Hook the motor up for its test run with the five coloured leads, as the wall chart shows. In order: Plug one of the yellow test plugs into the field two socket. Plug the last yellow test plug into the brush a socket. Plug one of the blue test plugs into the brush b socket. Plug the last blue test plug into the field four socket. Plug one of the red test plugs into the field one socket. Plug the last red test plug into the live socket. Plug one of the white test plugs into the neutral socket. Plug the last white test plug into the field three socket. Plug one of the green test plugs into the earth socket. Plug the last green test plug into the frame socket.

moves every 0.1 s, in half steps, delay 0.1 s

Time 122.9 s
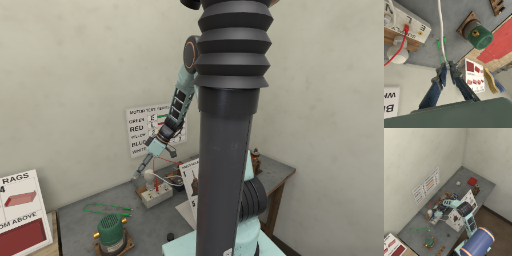C520 R444615416443581485503483401011e508495370

R586484561499510476500
R584488565499510476500
R581490568498510473500
R580496572498510471500
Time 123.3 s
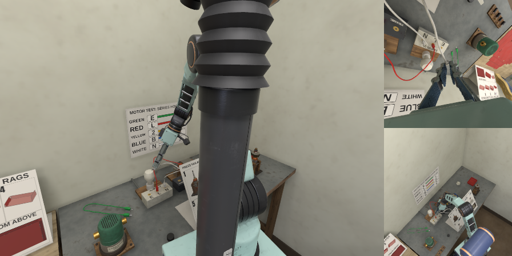C520 R464610431460591488491483402011e509495370

R578502576498510471500
R571506579498510473500
R567508582500510474500
R567508584502510474500
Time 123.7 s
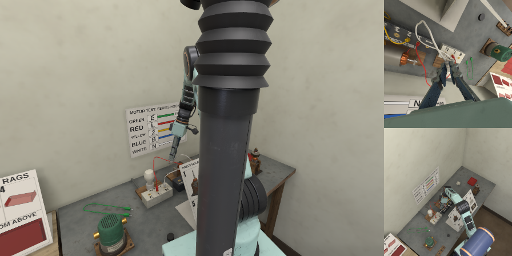C520 R480611448478597489480484403011e505502379

R563510584502512474500
R556512585500512472500
R550516584500512470500
R541520577501512468500
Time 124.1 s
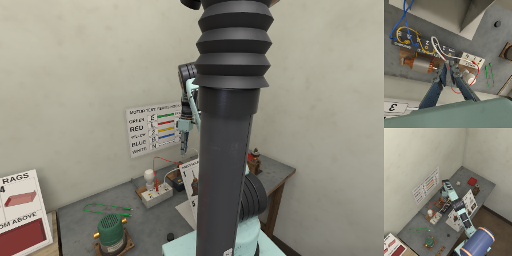C520 R492613465495599489470488405011e502510389

R533524567501514468500
R524532556501514468500
R520540541500512470500
R516550527499510478500
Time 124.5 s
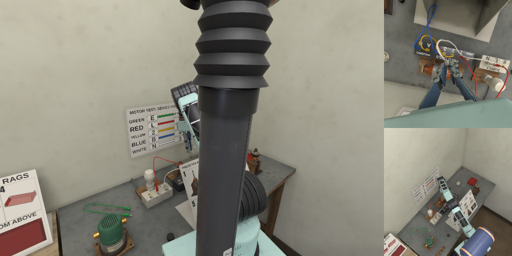C520 R499619479518598488458496409011e495528401

R512558514500506486500
R509552505499502492500
R504540503
R502534500500500498500
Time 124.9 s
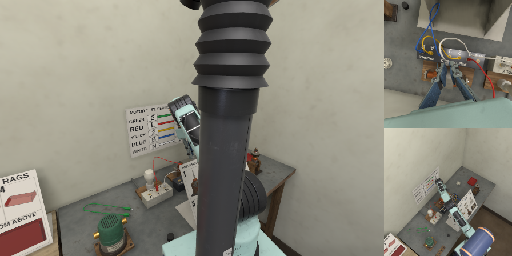C520 R501630481527595486455500411011e492540406

R500536498500500498500
R498538500498500498500
R500538500499500496500
R505538495494500489500
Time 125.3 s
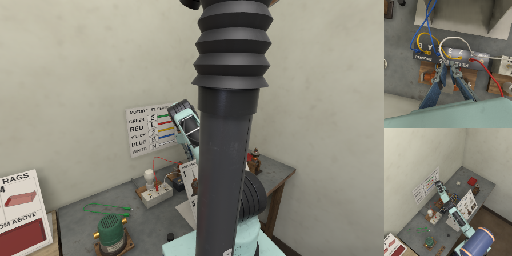C520 R501639481529594485454500411011e491547408

R508534487491500480500
R513526482488500474500
R515516480486498474500
R510508487490500482500
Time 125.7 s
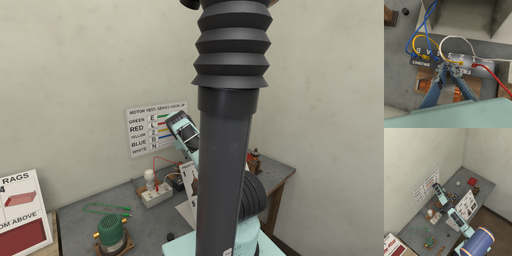C520 R504645478543588478455500411011e488557410

hold
R500500500500500500500
R500500500
hold
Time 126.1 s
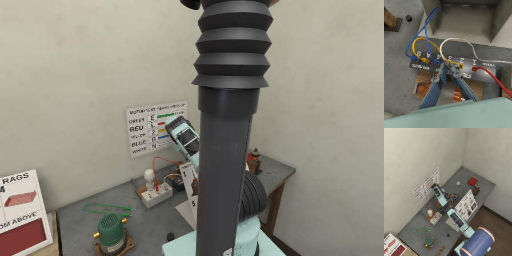C520 R504645477547585476455500411011e488563411

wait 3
R502502500
hold
R500504500
R500506500
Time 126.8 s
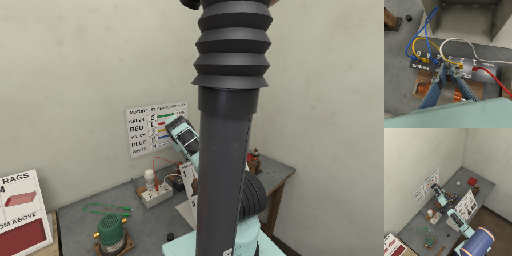C520 R505646477547585476455500411011e488563411

R500510502
R500510502
R498512502
R498516500
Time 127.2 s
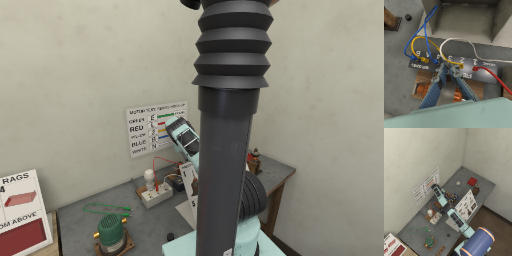C520 R505647477548584476455500411011e488564412

R502516500
R502512500
R502514500
R502516500
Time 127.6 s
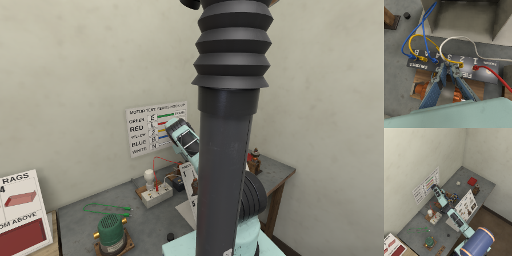C520 R504649477548585476455500411011e488566412

R504518501
R504522501
R504520499
R502500500
